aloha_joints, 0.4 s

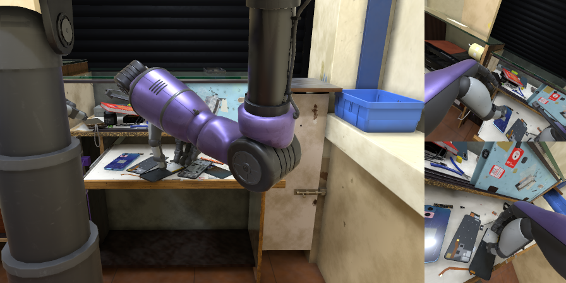R joints 10 7 -45 109 -27 -105 77, 575 -138 31, 0 0 -100, 76 -66 0, 48, tips 26 44 217, 37 119 220, 7 119 220, -22 120 213, -48 123 191. L joints -33 -2 -11 137 -6 -36 65, 538 168 219, 57 -64 -51, -77 -64 -5, 86, tips 26 -26 218, 37 -138 219, 7 -138 219, -22 -139 213, -48 -143 191. Torso joints 545. Camera -452 -272 434, 95 -1 -31, -1 -100 0
[-0.569, -0.034, -0.197, 2.395, -0.096, -0.620, 1.136, 0.51, 0.026, -0.026, 0.218, 0.037, -0.138, 0.219, 0.007, -0.138, 0.219, -0.022, -0.139, 0.213, -0.048, -0.143, 0.191, 0.175, 0.114, -0.780, 1.894, -0.479, -1.830, 1.344, 0.29, 0.026, 0.044, 0.217, 0.037, 0.119, 0.220, 0.007, 0.119, 0.220, -0.022, 0.120, 0.213, -0.048, 0.123, 0.191, 0.545]

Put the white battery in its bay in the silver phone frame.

[-0.569, -0.034, -0.197, 2.395, -0.096, -0.620, 1.136, 0.51, 0.027, -0.026, 0.218, 0.037, -0.138, 0.219, 0.007, -0.138, 0.219, -0.022, -0.139, 0.213, -0.048, -0.142, 0.191, 0.171, 0.112, -0.783, 1.894, -0.481, -1.830, 1.347, 0.29, 0.026, 0.044, 0.218, 0.037, 0.119, 0.220, 0.007, 0.121, 0.220, -0.022, 0.120, 0.213, -0.048, 0.124, 0.191, 0.545]
